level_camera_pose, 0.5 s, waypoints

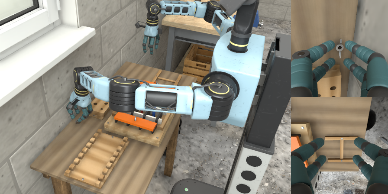R 58 696 1382, 0 100 0, 36 0 93, 50, tips 19 -34 131, 19 33 131, -19 33 131, -19 -34 131. L -253 825 977, -19 98 7, -92 -20 35, 16, tips 19 16 131, 19 -16 131, -19 -16 131, -19 16 131. Base. Camera 836, 3 59 81, 100 -4 0
R515674596500600500536500593050t500500500i500500500m500500500r500500500 L437706494481598507408480535016t500500500i500500500m500500500r500500500 B500500500

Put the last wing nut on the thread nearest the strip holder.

R515674596500600500536500593051 L436706495481598507409480536016i500499500r500501500
